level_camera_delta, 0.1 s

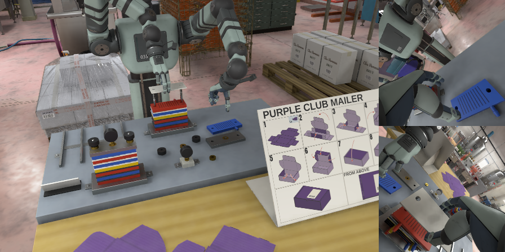R -115 461 1119, 1 100 0, 27 0 -96, 57, tips 13 5 104, 20 75 105, 5 75 105, -8 36 48. L 96 547 1116, 0 100 0, 61 0 -79, 68, tips 12 1 105, 20 -80 105, 6 -80 105, -8 -34 55. Base. Camera 648, -2 49 87, 100 4 0

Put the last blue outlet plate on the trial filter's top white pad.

R499500500500500500485t500509500i500495500m500496500r500499501 L512532500500520500501t500501500i500499500m500499500r500500500 B500500500
